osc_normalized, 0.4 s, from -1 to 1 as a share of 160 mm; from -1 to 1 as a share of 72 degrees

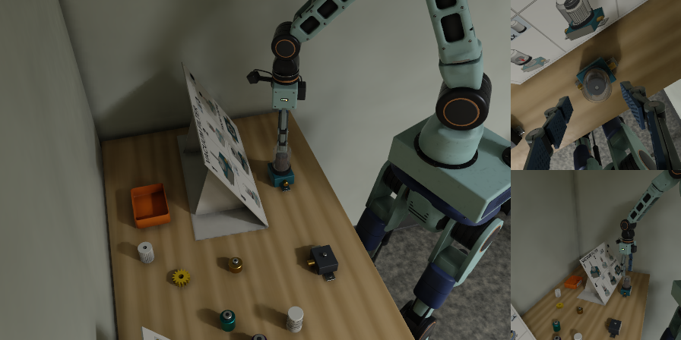R 277 -319 161, -1 0 -100, -64 -76 1, 74. Camera 929 428 1001, -43 -57 -70, -80 60 1

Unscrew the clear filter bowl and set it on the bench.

[-0.005, 0.003, -0.069, 0.000, 0.000, 0.000, -0.07]
